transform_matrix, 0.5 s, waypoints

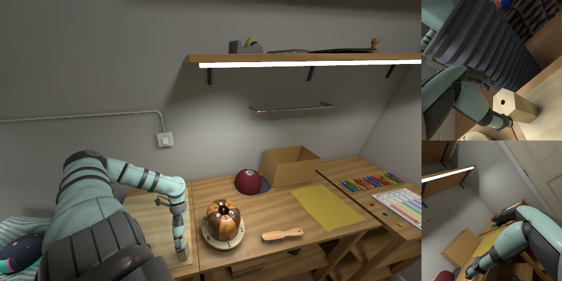R 319 -273 1076, 49 87 -2, 87 -49 6, 81, tips 13 -10 103, 18 89 104, 3 90 105. L 174 370 936, 1 0 -100, 47 88 0, 61, tips 12 -2 104, 18 -76 105, 3 -77 106. Base. Head 46 28. Camera 62 67 1538, 60 64 -48, 72 -69 -1
right matrix: -0.045 0.870 0.491 0.319 0.049 -0.489 0.871 -0.273 0.998 0.064 -0.020 1.076; gripper: 0.081; thumb: 0.013 -0.010 0.103; index: 0.018 0.089 0.104; middle: 0.003 0.090 0.105
left matrix: -0.880 0.475 0.007 0.174 0.475 0.880 0.000 0.370 -0.006 0.003 -1.000 0.936; gripper: 0.061; thumb: 0.012 -0.002 0.104; index: 0.018 -0.076 0.105; middle: 0.003 -0.077 0.106
base: 0.000 0.000 0.000
head: 0.809 0.489

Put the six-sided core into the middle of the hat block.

right matrix: -0.045 0.870 0.491 0.319 0.049 -0.489 0.871 -0.273 0.998 0.063 -0.020 1.076
left matrix: -0.880 0.476 0.001 0.174 0.476 0.880 -0.007 0.370 -0.004 -0.006 -1.000 0.912; thumb: 0.013 -0.003 0.105
head: 0.808 0.488
